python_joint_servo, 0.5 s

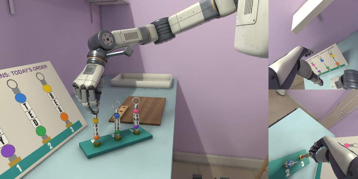R joints 67 28 -83 88 88 -52 -32, 531 1 141, 0 -1 -100, 10 99 -1, 0, tips 15 44 123, 24 51 124, 7 52 125, -10 40 59, -21 40 54. L joints 101 10 -71 77 62 -97 61, 625 -19 495, 0 0 -100, -100 0 0, 96, tips 15 12 123, 21 -106 124, 4 -106 125, -13 -107 122, -28 -104 102. Torso joints 790. Camera 281 565 364, 21 -94 -26, -98 -21 -2
right.servo_j([1.171, 0.488, -1.454, 1.531, 1.539, -0.916, -0.556])
right.gripper.move(0.000)
right.move_thumb(0.015, 0.044, 0.123)
right.move_index(0.024, 0.051, 0.124)
right.move_middle(0.007, 0.052, 0.125)
right.move_ring(-0.010, 0.040, 0.059)
right.move_little(-0.021, 0.040, 0.054)
left.servo_j([1.771, 0.175, -1.239, 1.336, 1.084, -1.689, 1.059])
left.gripper.move(0.096)
left.move_thumb(0.015, 0.012, 0.123)
left.move_index(0.021, -0.106, 0.124)
left.move_middle(0.004, -0.106, 0.125)
left.move_ring(-0.013, -0.107, 0.122)
left.move_little(-0.028, -0.104, 0.102)
torso.move(0.790)

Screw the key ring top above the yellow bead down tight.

right.servo_j([0.859, 0.440, -1.169, 1.820, 0.567, -1.237, 0.669])
right.move_thumb(0.018, 0.061, 0.116)
right.move_index(0.021, 0.042, 0.121)
right.move_middle(0.005, 0.042, 0.120)
right.move_ring(-0.010, 0.041, 0.057)
right.move_little(-0.022, 0.042, 0.051)
left.servo_j([1.772, 0.175, -1.239, 1.335, 1.085, -1.690, 1.057])
torso.move(0.789)
